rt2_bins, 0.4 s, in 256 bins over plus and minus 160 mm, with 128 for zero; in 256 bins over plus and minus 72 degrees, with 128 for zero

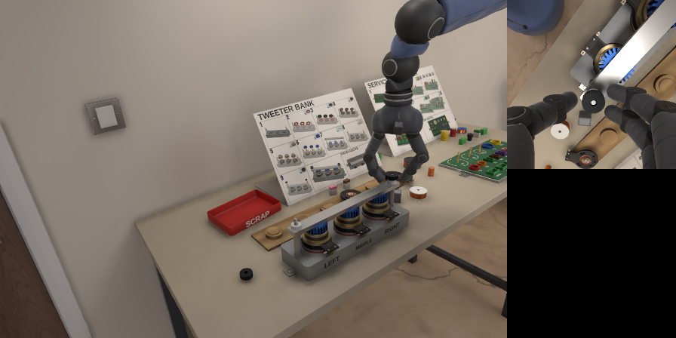R 659 -150 996, 0 1 -100, 90 44 0, 36, tips 0 -30 176, 15 29 178, -15 29 178. Base. Camera 296 594 1382, 71 -58 -40, -66 -74 -11

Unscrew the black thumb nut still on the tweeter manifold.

0 128 129 128 128 128 128 231 128 135 128 128 117 128 128 121 128 128 128 128
